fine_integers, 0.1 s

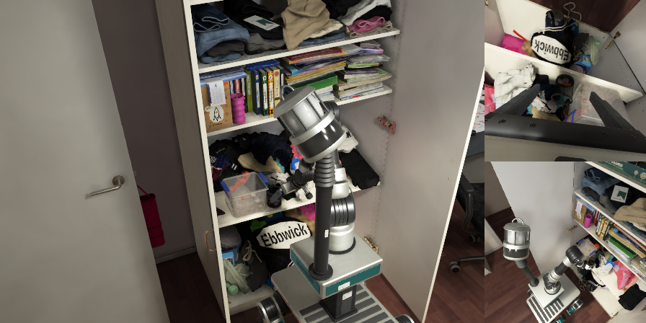R 490 -28 792, 61 6 -79, -11 99 -1, 128. Camera -1032 794 2110, 78 -31 -54, -41 -91 -7
49044,-2777,79151,-1374,24780,353,12800

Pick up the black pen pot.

49766,-2704,78831,-1158,24530,398,9112
